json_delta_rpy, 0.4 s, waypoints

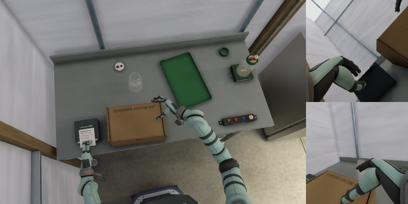R 588 -53 171, 7 82 -57, 98 4 18, 78, tips 13 -7 104, 17 83 106, 4 85 106. L 496 309 77, 80 -3 -60, -60 2 -80, 24, tips 13 -21 105, 18 -58 105, 4 -57 105. Base. Camera 236 82 1283, 33 -11 -94, -22 -98 4

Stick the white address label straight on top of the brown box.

{"right": {"position": {"x": -0.4, "y": -0.2, "z": 0.5}, "rotation": {"roll": 0.2, "pitch": -0.6, "yaw": 0.1}, "thumb": {"thumb_x": -0.7, "thumb_y": 0.1, "thumb_z": -0.1}, "index": {"index_x": 0.1, "index_y": 1.8, "index_z": -0.2}, "middle": {"middle_x": 0.0, "middle_y": 0.1, "middle_z": 0.7}}, "left": {"position": {"x": 5.9, "y": -1.3, "z": 0.0}, "rotation": {"roll": 0.0, "pitch": 0.1, "yaw": 0.0}, "thumb": {"thumb_x": 0.1, "thumb_y": 0.4, "thumb_z": -0.8}, "index": {"index_x": 0.0, "index_y": 0.2, "index_z": -0.6}, "middle": {"middle_x": -0.1, "middle_y": -0.8, "middle_z": 0.0}}, "base": {"forward": -0.3, "left": 0.3, "turn_left": 0.0}}
